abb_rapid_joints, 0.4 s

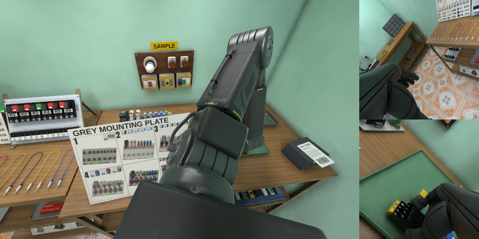R joints 26 117 -140 124 126 57 9, -36 -529 837, 0 0 -100, 42 -91 0, 23, tips 12 15 105, 13 64 105, 5 37 62, -8 34 56, -18 33 50. L joints 140 60 -123 114 88 -68 52, 507 257 1161, 0 0 -100, -100 0 0, 81, tips 13 10 103, 18 -89 104, 3 -90 105, -11 -90 102, -24 -88 86. Torso joints 728. Base. Head -75 43. Camera 73 -81 1404, 19 -71 -68, -97 -26 0
T_ROB_R: MoveAbsJ [25.7,117.2,-139.6,123.8,126.3,57.0,8.7], vmax, fine, tool0;
T_ROB_R: g_MoveTo 22.9;
T_ROB_R: Set_thumb [12.4,14.5,104.6];
T_ROB_R: Set_index [12.6,63.5,105.4];
T_ROB_R: Set_middle [5.4,36.6,62.0];
T_ROB_R: Set_ring [-8.3,33.9,55.5];
T_ROB_R: Set_little [-17.9,33.1,50.0];
T_ROB_L: MoveAbsJ [140.3,60.5,-122.5,113.9,87.6,-68.3,52.0], vmax, fine, tool0;
T_ROB_L: g_MoveTo 80.6;
T_ROB_L: Set_thumb [12.6,10.4,103.3];
T_ROB_L: Set_index [17.7,-89.0,104.2];
T_ROB_L: Set_middle [3.4,-89.5,105.2];
T_ROB_L: Set_ring [-10.5,-90.1,102.1];
T_ROB_L: Set_little [-23.7,-87.9,85.7];
Set_torso [728.0];
Set_base [0.0,0.0,0.0];
Set_head [-75.0,43.0];

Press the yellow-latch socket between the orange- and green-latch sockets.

T_ROB_R: MoveAbsJ [25.6,116.9,-139.6,123.7,126.5,57.2,8.7], vmax, fine, tool0;
T_ROB_R: g_MoveTo 16.1;
T_ROB_R: Set_thumb [12.4,19.5,104.6];
T_ROB_R: Set_index [12.6,58.5,105.4];
T_ROB_R: Set_middle [5.4,36.8,61.7];
T_ROB_R: Set_ring [-8.4,34.0,55.1];
T_ROB_R: Set_little [-17.8,33.2,50.6];
Set_base [-0.1,0.0,0.0];
